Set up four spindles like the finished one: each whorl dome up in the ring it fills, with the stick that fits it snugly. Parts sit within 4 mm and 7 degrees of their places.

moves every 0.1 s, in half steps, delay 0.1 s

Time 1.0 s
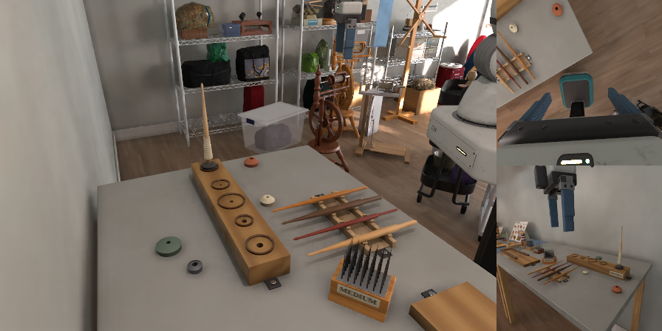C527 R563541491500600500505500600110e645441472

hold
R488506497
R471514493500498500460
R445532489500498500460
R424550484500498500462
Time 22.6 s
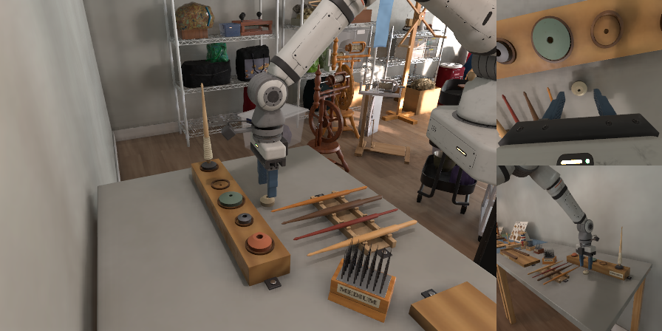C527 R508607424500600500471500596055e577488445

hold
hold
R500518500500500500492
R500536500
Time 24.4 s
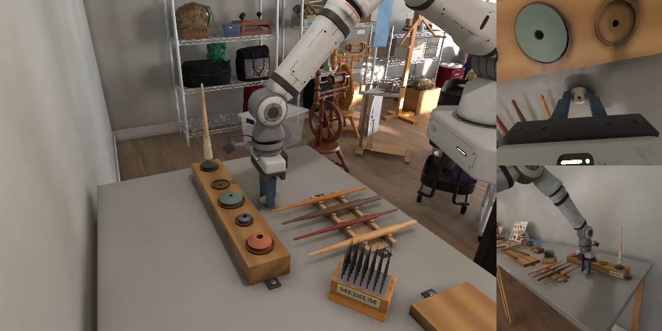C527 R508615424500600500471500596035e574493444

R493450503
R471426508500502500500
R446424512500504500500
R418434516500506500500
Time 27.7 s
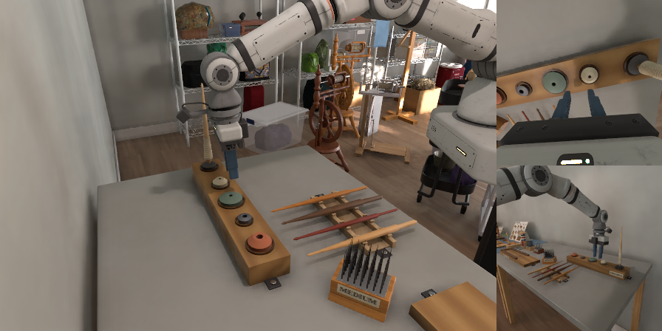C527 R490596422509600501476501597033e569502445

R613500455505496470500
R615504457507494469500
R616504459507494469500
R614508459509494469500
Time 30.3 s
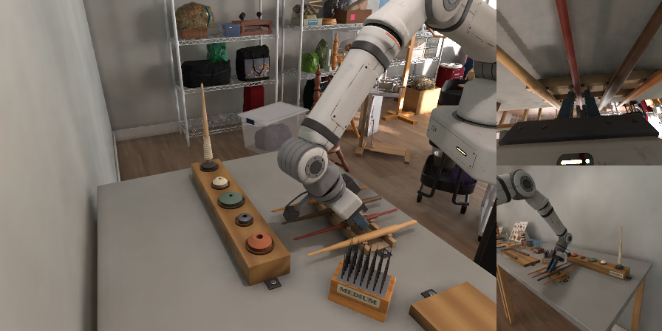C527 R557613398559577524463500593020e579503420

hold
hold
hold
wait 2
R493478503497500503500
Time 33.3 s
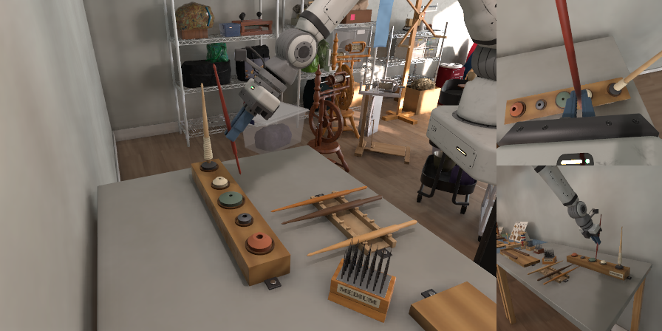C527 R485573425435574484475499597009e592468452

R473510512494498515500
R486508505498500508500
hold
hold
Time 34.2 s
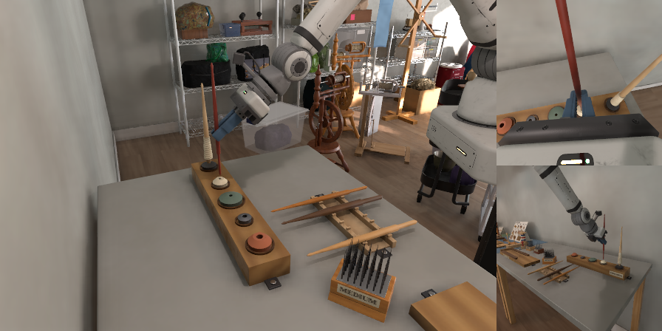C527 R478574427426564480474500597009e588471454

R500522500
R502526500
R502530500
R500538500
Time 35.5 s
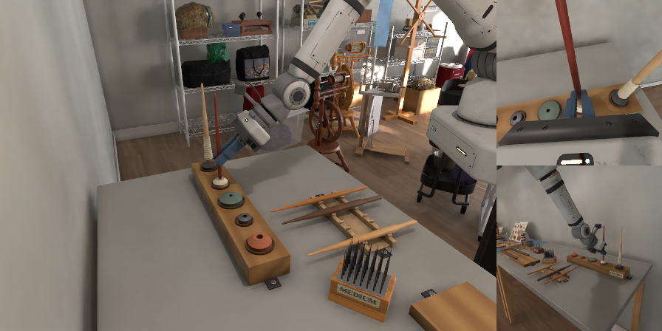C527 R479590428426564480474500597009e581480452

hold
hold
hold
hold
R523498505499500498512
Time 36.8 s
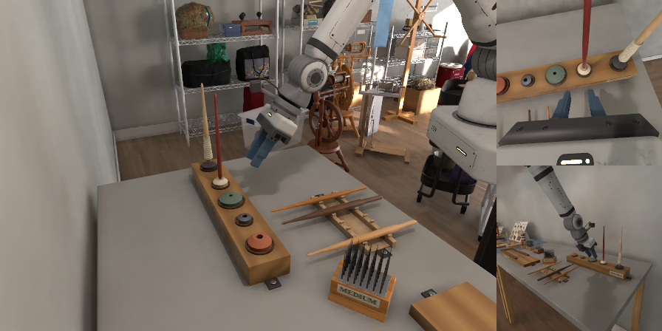C527 R500591429449585487474498596033e589470452

R554510490513498462500
R551510491513498462500
R551512493513498462500
R553512494511498462500
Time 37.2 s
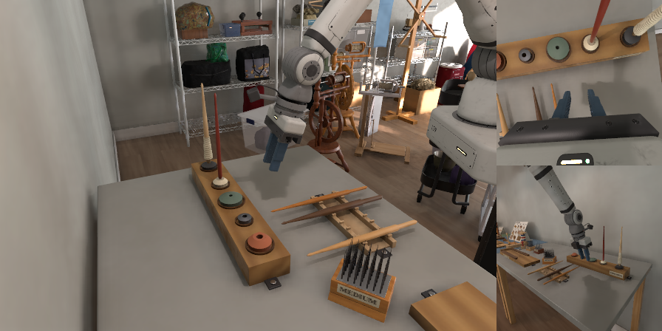C527 R511593427474597496471497596033e590470449

R553512492511498462500
R553510492512498460500
R553512492513498460500
R553512494513498462500
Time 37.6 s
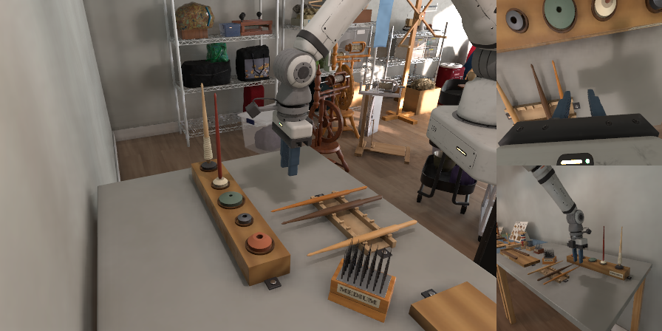C527 R522596425502600504469497595033e588474446

R553510494511498462500
R553510494511498462500
R551512491511496462500
R551514491511496462500
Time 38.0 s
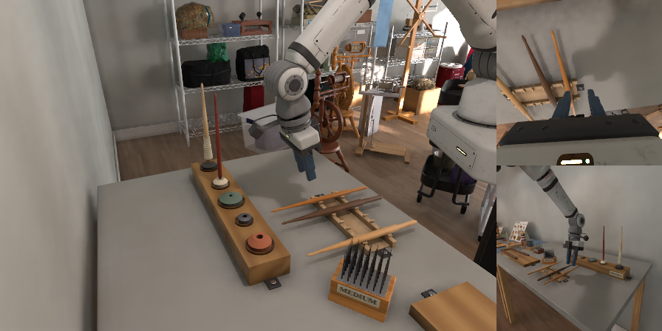C527 R533598424528595513467497594033e584480442

R551516493511496462500
R548518495511498463500
R545522494510498465500
R534528494508498475500
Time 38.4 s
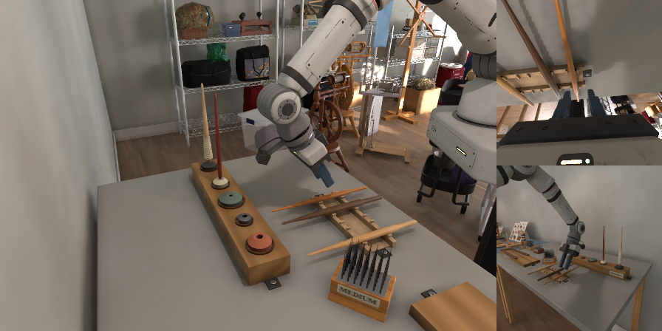C527 R543602423551583520464499593033e579489437

R521530497504498484500
R511520498502500492500
hold
hold
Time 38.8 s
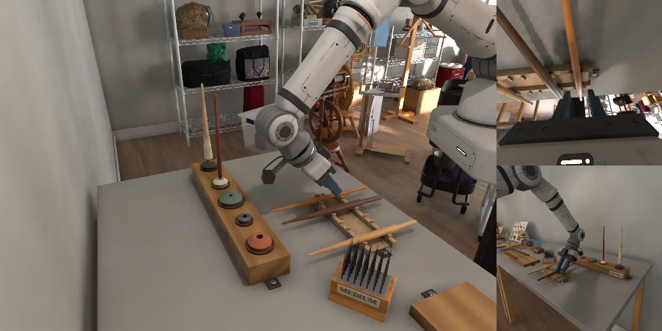C527 R547606422560577523463500593033e575497435

hold
R500516502500500500489
R500530502
R500534502
R500526500
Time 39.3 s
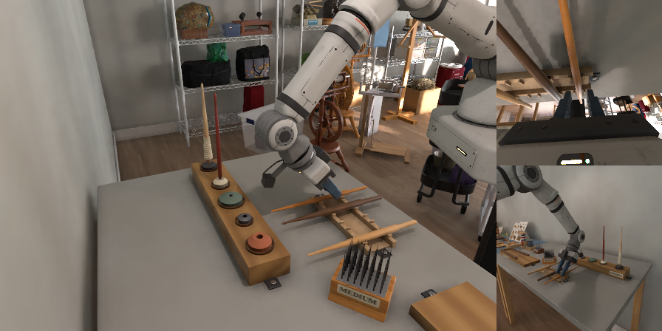C527 R547610422560577523463500593025e574499434

hold
R500504500
hold
R500500500500500500479
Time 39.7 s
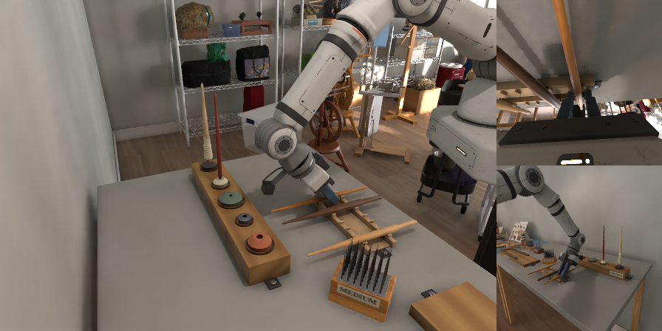C527 R547613422560577523463500593022e573502434

hold
hold
hold
hold
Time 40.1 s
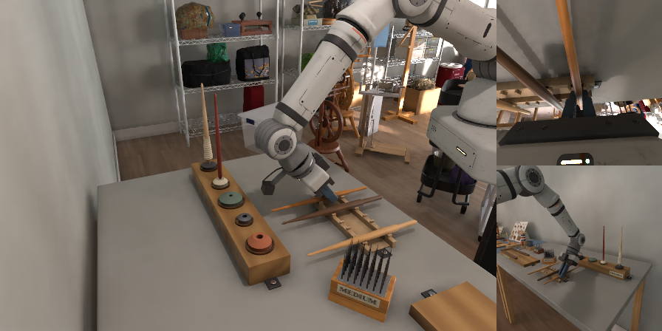C527 R547613422560577523463500593010e573502434

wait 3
R496480499499500504500
R490460498498500510500
R477450495495500519500
R463456493494500527500
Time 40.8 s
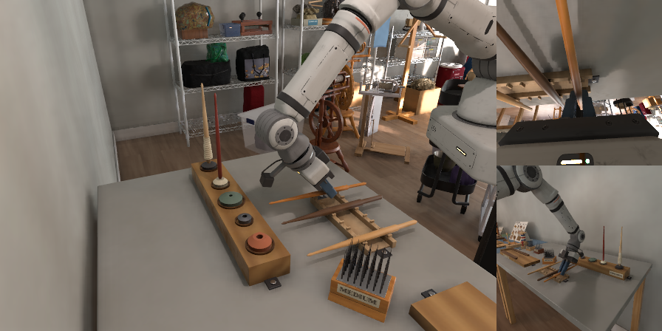C527 R546608422556580523463500593010e575498434

R451462491490500533500
R449464490489500537500
R449464490489498538500
R449464490489498538500
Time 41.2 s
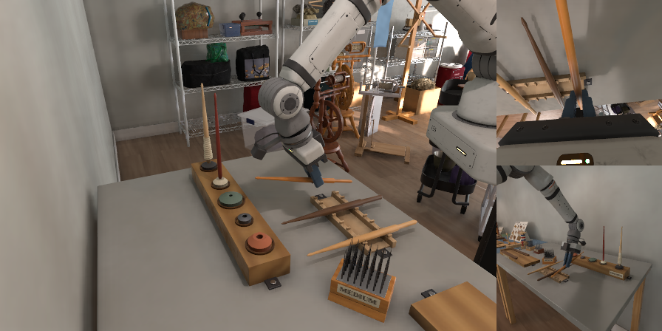C527 R536600420536592517464497593010e580487437

R447466490489500537500
R447468490489500537500
R447468490487500536500
R447468488487500538500
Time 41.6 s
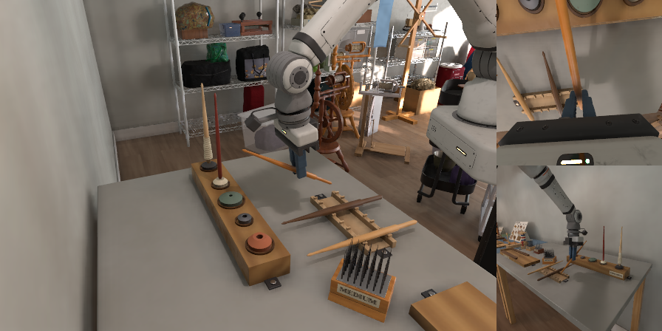C527 R525593417510599509464495593010e586478440

R447468488487500538500
R447468488487498538500
R447468490486498536500
R447468490486498536500
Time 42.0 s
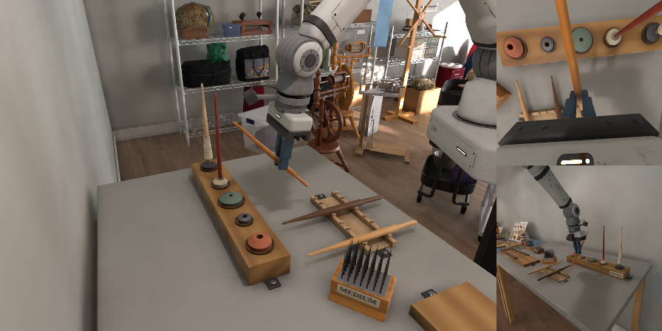C527 R513587415484599500465494593010e591471442

R447468490486500536500
R449468488485500538500
R449468488485498538500
R449470488484498535500
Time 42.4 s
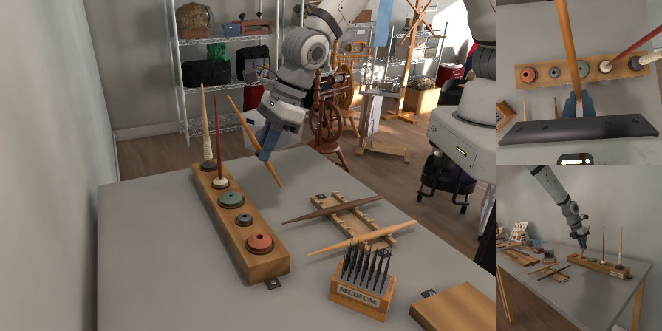C527 R503580413459591489466496594010e594468445

R447470488484498535500
R449472490484498535500
R453478489484498533500
R457484492484498531500
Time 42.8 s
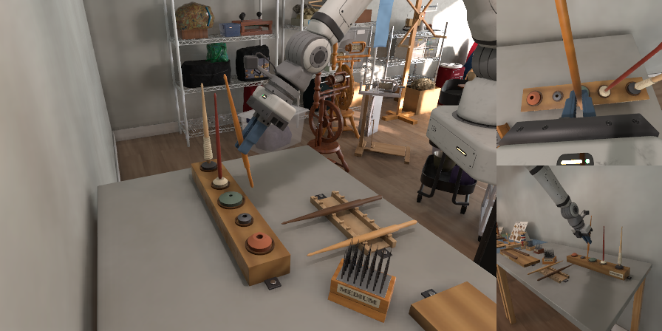C527 R492574410439576479465498594010e594467446

R466496494488498524500
R479506495492498515500
R491510496496498507500
hold
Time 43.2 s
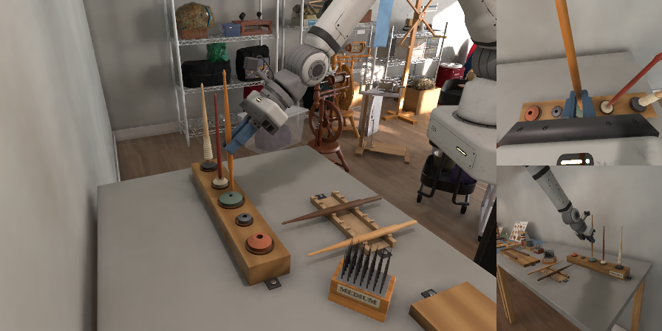C527 R486574409429565473464500593010e591470446

hold
hold
hold
R500508502
R500516502
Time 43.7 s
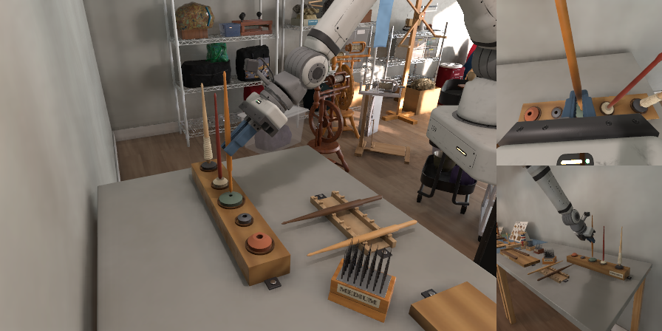C527 R486574409429564472464500593010e591470446

R500522500
R500524500
R502524499
R502528500
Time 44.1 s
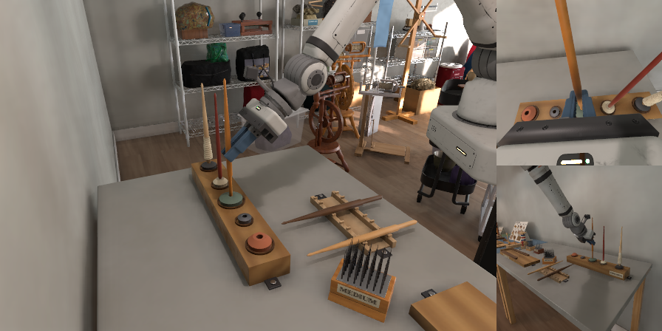C527 R486578409429564472464500593010e589472446

R502536500
R500542500
R500538500
R500528500
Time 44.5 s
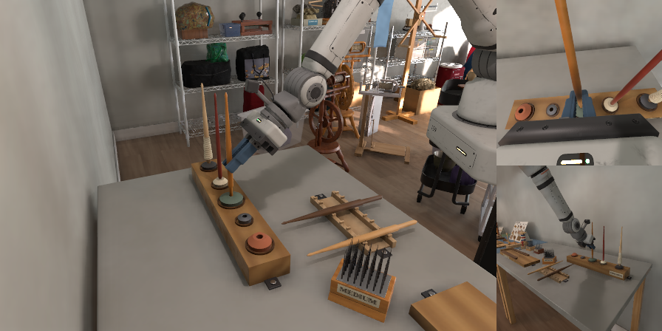C527 R486585409429564472464500593010e586476445

R500514500
hold
hold
R500500500500500500512
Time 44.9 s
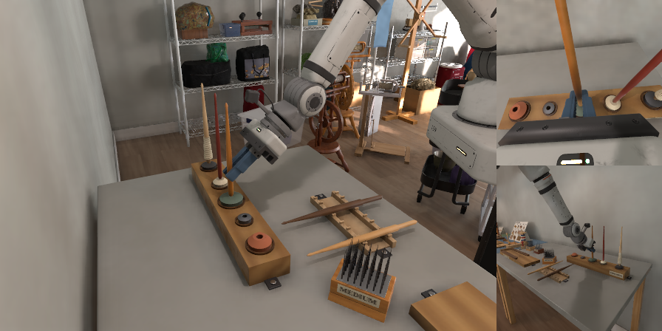C527 R486589409429564472464500593010e584479444

hold
hold
hold
hold
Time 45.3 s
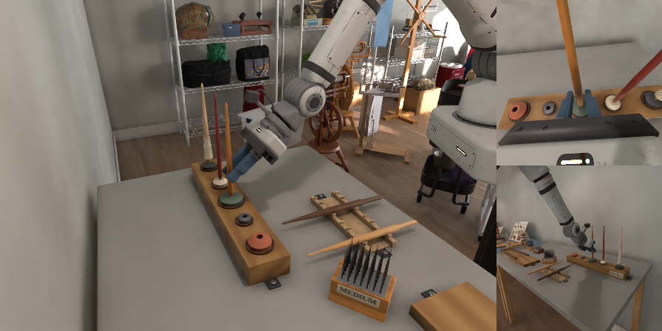C527 R486589409429564472464500593022e584479444

hold
R523498507498500500510
R546496513499500498500
R568496510503500488500
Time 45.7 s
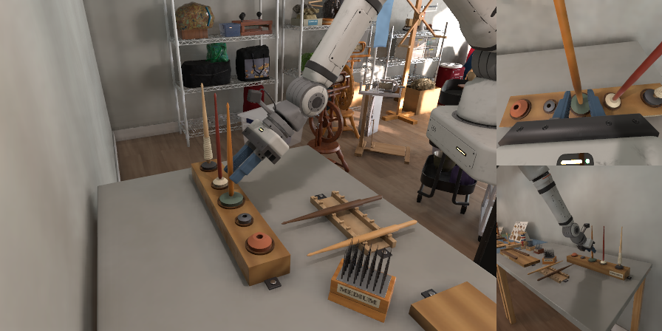C527 R489589410429564472464501593032e584478444

R577498497507500477500
R576502483509502469500
R571506476511502463500
R568508473511500462500
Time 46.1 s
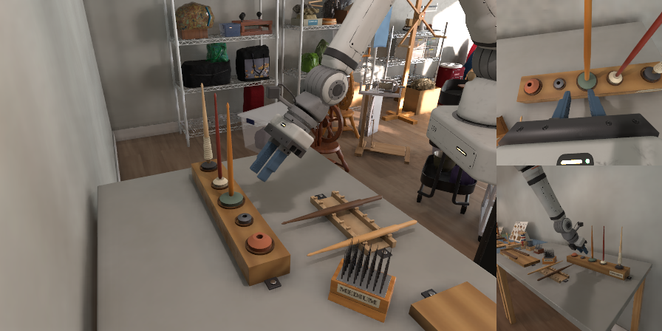C527 R504589409440576476465502594032e591471444

R566508474513500462500
R566510472513500464500
R566510472513500464500
R566512472513500462500
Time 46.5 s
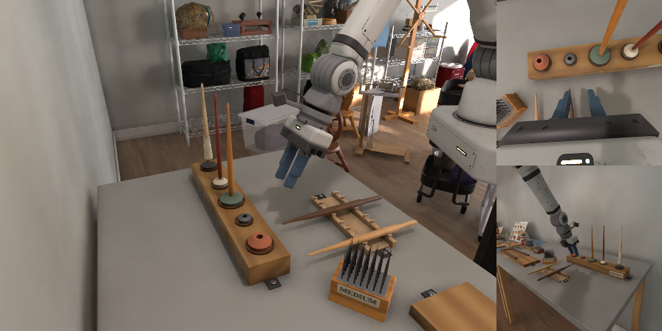C527 R517591403462591483465503594032e596468440

R564512472513498462500
R566514472513498464500
R566512474513498464500
R566512474513500464500
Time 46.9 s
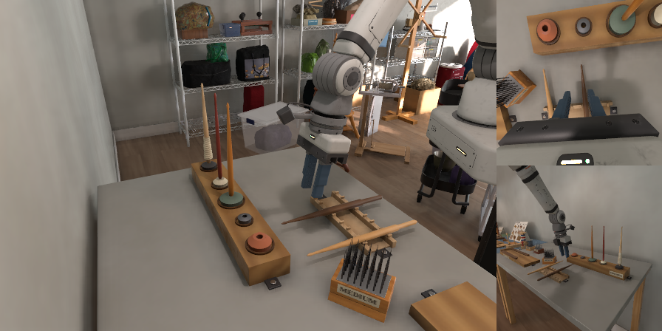C527 R531594398487599492465503594032e597469435

R564514474513498464500
R564516474515498462500
R564514474514498464500
R566516474514498464500
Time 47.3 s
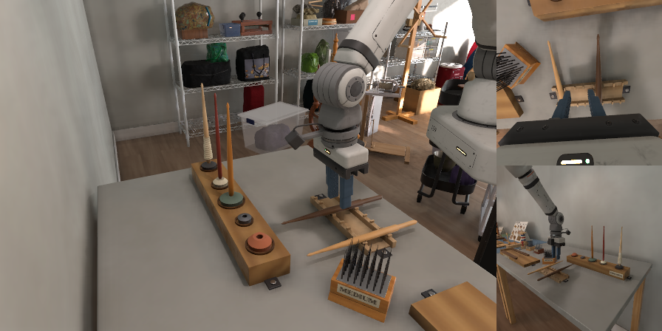C527 R544597392513599502465502594032e595474429

R565518476514496464500
R561524477514496466500
R554528478513498470500
R539532484511498478500
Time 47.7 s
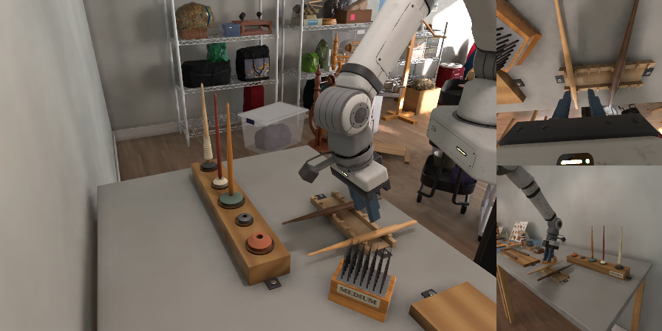C527 R557601387536593513463501593032e592482422

R525530491507498487500
R511520496
R504506499500500498500
hold
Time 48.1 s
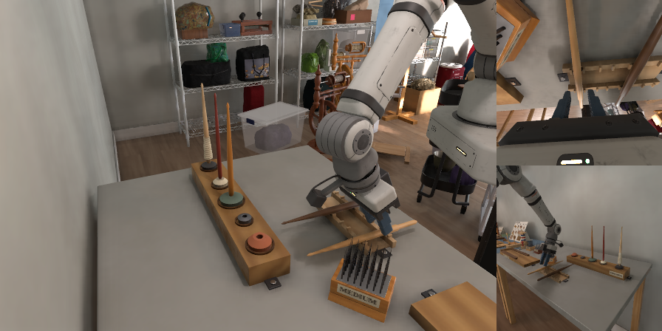C527 R562606386543589517463500593032e590489417

hold
R500516502500500500491
R500530502
R500534502
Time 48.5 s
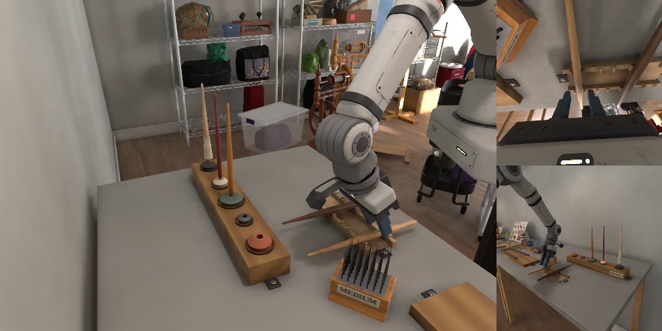C527 R562608386543588517463500593031e590490416

R498526500
R500514500
hold
hold
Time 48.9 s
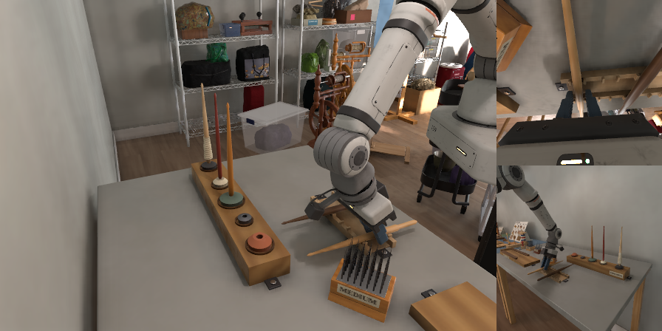C527 R562613386543588517463500593023e588493415

R500498500500500500477
hold
R500500500
hold
hold
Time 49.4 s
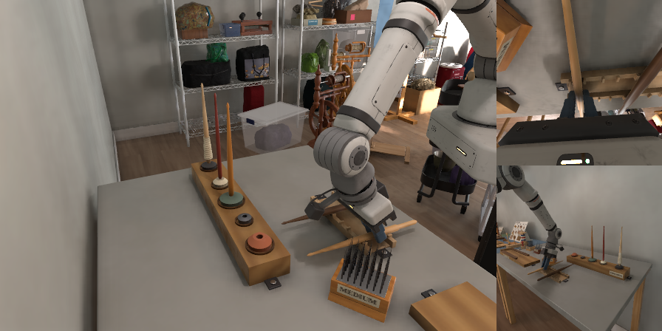C527 R562613386543588517463500593013e588493415

hold
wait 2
R496480501498500501500
R489462502494502507500
R473452502488502516500
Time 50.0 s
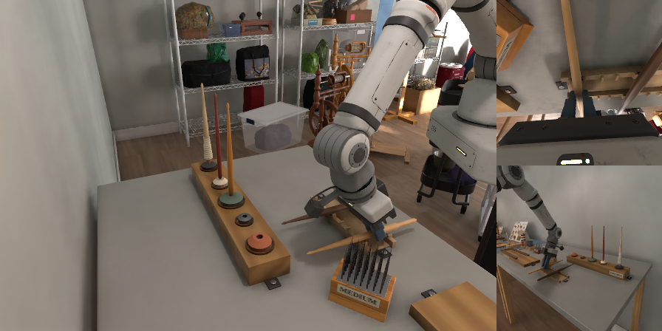C527 R561610386543589516463501593012e588493416

R456456502484502525500
R446460502483502531500
R442462501482502533500
R442464503482502535500
